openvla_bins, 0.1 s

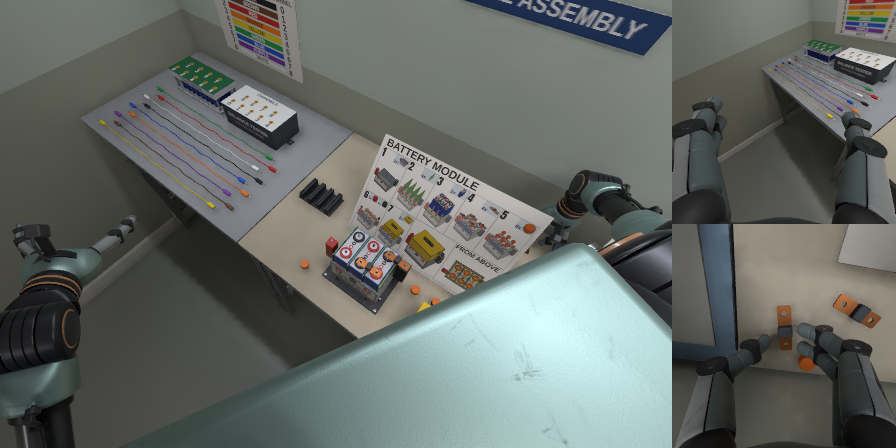R 573 42 863, 0 52 85, -90 -38 23, 28, tips 0 -23 145, 12 22 146, -12 22 147. L -446 7 523, -40 -53 75, 91 -15 38, 126, tips 0 75 145, 12 -74 147, -12 -74 147. Base. Camera 801, 0 -51 -86

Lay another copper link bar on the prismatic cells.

128 130 132 128 128 128 56 128 128 128 128 128 128 128 128 128 128 128 128 128 128 128 255 128 128 128 128 128 128 128 128 128 128 128 128
